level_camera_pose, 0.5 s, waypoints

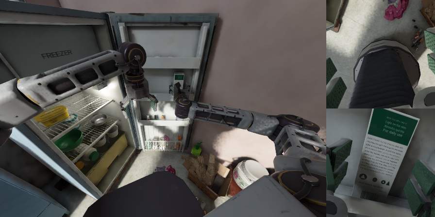R 100 297 639, 3 0 100, 100 0 -3, 84. L -101 299 384, 0 100 0, 92 0 39, 112. Head -23 36. Camera 1189, 0 59 81, 100 0 0
R525574410503500600600500497084 L475575346500600500592500539112 E500500

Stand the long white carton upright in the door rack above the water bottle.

R524574388503499600600500497084
